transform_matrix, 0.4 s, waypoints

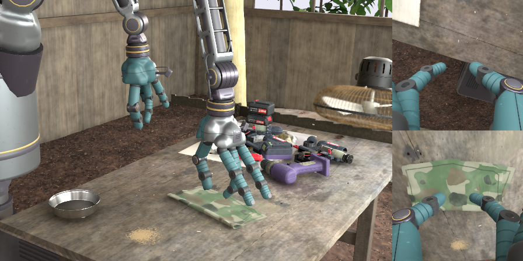R 309 -713 67, 0 0 -100, -24 -97 0, 56, tips 0 -44 232, 37 164 206, 0 41 234, -37 164 207. L 467 -294 175, 4 -5 -100, -95 -31 -2, 56, tips 0 43 232, 37 -164 207, 0 -41 234, -37 -164 207. Camera -1033 -1492 718, 80 52 -29, 55 -84 2
right matrix: 0.971 -0.240 -0.003 0.309 -0.240 -0.971 0.000 -0.713 -0.003 0.001 -1.000 0.067; gripper: 0.056; thumb: 0.000 -0.044 0.232; index: 0.037 0.164 0.206; middle: 0.000 0.041 0.234; ring: -0.037 0.164 0.207
left matrix: 0.307 -0.951 0.036 0.467 -0.950 -0.308 -0.054 -0.294 0.062 -0.018 -0.998 0.175; gripper: 0.056; thumb: 0.000 0.043 0.232; index: 0.037 -0.164 0.207; middle: 0.000 -0.041 0.234; ring: -0.037 -0.164 0.207

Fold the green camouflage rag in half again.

right matrix: 0.955 -0.297 0.001 0.307 -0.297 -0.955 -0.007 -0.723 0.003 0.007 -1.000 0.030; gripper: 0.057; index: 0.037 0.164 0.207; middle: 0.000 0.041 0.235
left matrix: 0.307 -0.951 0.036 0.467 -0.950 -0.309 -0.053 -0.294 0.061 -0.018 -0.998 0.174; index: 0.037 -0.163 0.208; ring: -0.037 -0.164 0.206
